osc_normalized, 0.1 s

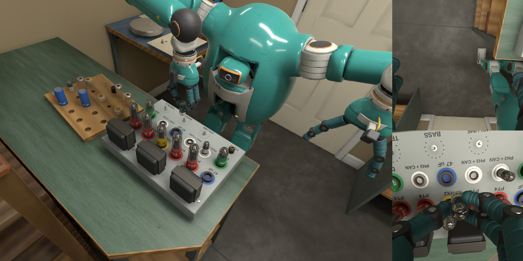R 409 -14 204, -1 3 -100, 4 100 3, 9, tips 0 -14 144, 12 13 146, -12 11 146. L 342 401 273, 0 0 -100, 0 -100 0, 126, tips 0 75 145, 12 -74 147, -12 -74 147. Base. Camera 824 298 650, -59 -35 -73, -61 79 11

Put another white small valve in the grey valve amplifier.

[-0.007, 0.075, -0.094, 0.002, 0.001, 0.023, 1.00, 0.000, 0.000, 0.000, 0.000, 0.000, 0.000, 0.000, 0.000, 0.000, 0.000, 0.000, 0.000, 0.000, 0.000, 0.000, -1.00, 0.000, 0.000, 0.000, 0.000, 0.000, 0.000, 0.000, 0.000, 0.000, 0.000, 0.000, 0.000]
